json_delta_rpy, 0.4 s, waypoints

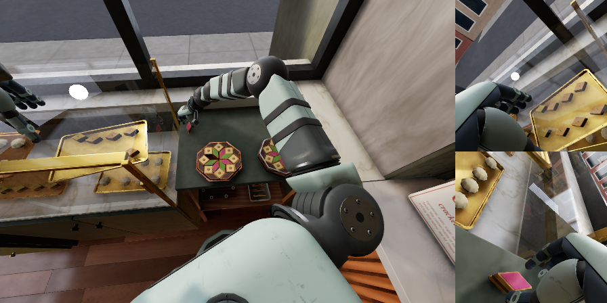R 648 -129 35, 1 -1 -100, 77 64 0, 21, tips 12 16 105, 12 62 105, 6 36 62, -8 34 56. L 471 167 393, 0 0 -100, -100 0 0, 81, tips 13 10 103, 18 -89 104, 3 -89 105, -11 -90 102. Base. Head -30 58. Camera 115 -34 615, 45 -26 -85, -50 -87 0

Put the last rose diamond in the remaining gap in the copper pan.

{"right": {"position": {"x": 4.4, "y": -0.1, "z": -3.7}, "rotation": {"roll": 0.0, "pitch": -0.1, "yaw": 0.5}, "thumb": {"thumb_x": -0.3, "thumb_y": 0.2, "thumb_z": 0.0}, "index": {"index_x": 0.0, "index_y": 0.4, "index_z": 0.0}, "middle": {"middle_x": 0.0, "middle_y": 0.1, "middle_z": -0.1}, "ring": {"ring_x": 0.0, "ring_y": 0.0, "ring_z": -0.7}}, "left": {"position": {"x": -0.3, "y": 0.1, "z": 0.1}}, "base": {"forward": 0.1, "left": 0.1, "turn_left": 0.0}}
